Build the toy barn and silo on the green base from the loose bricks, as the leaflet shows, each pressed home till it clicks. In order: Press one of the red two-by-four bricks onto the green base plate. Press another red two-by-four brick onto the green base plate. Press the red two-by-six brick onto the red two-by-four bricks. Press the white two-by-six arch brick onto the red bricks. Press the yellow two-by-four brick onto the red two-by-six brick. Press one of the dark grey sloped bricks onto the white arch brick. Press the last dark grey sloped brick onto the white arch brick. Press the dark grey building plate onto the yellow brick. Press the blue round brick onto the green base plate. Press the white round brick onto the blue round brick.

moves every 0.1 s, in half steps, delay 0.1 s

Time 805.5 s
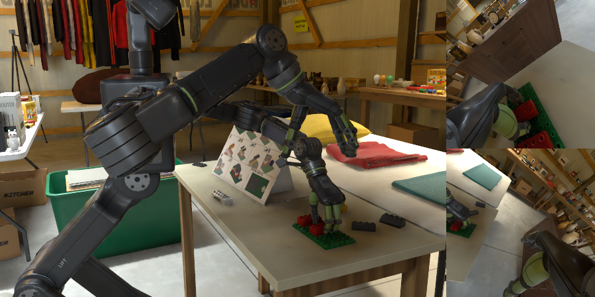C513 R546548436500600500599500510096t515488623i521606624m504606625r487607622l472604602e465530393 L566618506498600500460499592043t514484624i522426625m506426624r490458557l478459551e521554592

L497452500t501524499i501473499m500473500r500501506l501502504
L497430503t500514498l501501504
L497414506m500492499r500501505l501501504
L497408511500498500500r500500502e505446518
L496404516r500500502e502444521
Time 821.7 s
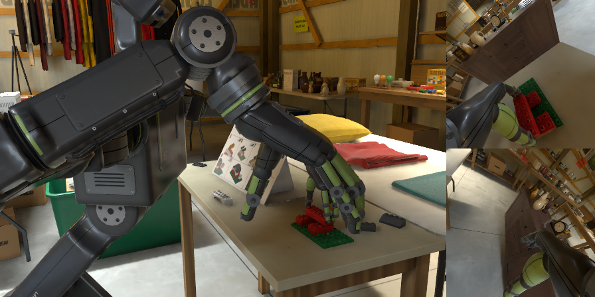C513 R524548360500600500599500484096t515488623i521606624m504606625r487607622l472604602e435531340 L566612516496600498461500592090t515506624i523401626m506402625r489457556l478458551e510545591

L499518501
L499524501
L499530501t502463501i499514503m499520500
L499534501t502460500m500518499
L497534503
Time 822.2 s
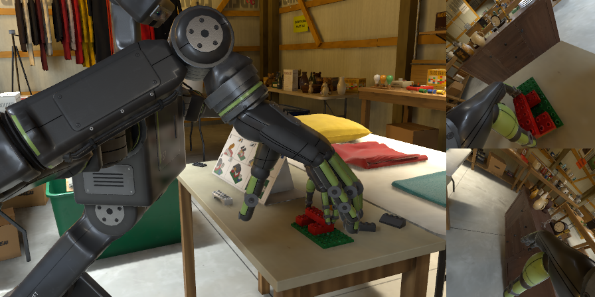C513 R523548360500600500599500484096t515488623i521606624m504606625r487607622l472604602e435531340 L566614516497600498461501592091t515508624i524401627m506403625r489457556l478458551e510546591

hold
hold
hold
L497516503t501469502i499510502m500513500
L497502503t500490502i500503501m500504500
L497498503t500502500i500499500m500499500
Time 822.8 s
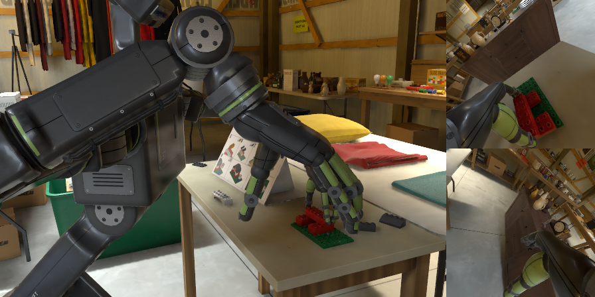C513 R524548360500600500599500484096t515488623i521606624m504606625r487607622l472604602e435531340 L566613516497600498461501592091t515508624i524401627m507403625r489457556l478458551e510546591

Lt500504499i500499499m500497500
L499494501t500504499m500496500
L499488501t500503499i500496499m500492500r500502504l501502502
L499474501i500493497m500494500r500501504l500501503
L494460506500500497500r500502507l501502506
